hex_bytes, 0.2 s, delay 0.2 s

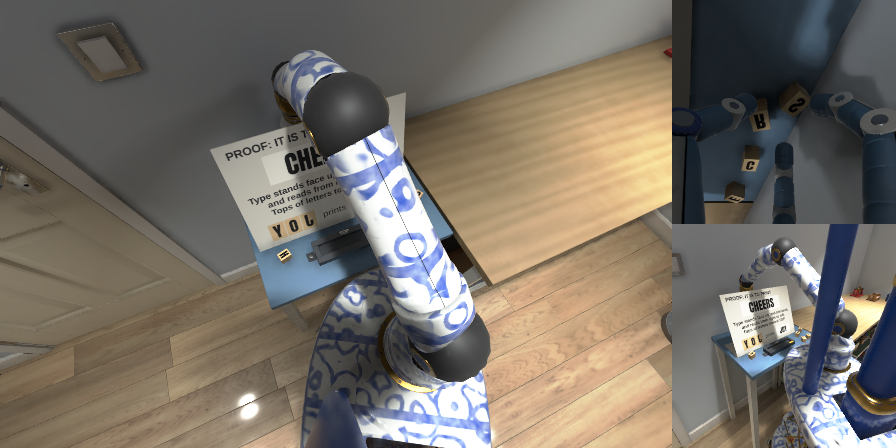R -101 623 565, -3 98 18, -22 -18 96, 51, tips 0 -34 147, 29 16 147, -29 17 147. Base. Head 7 63. Camera 1493, 0 89 46, 100 0 0

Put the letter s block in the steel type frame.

80C80A8C8800800800A30800800800800800800800800800800800800800800
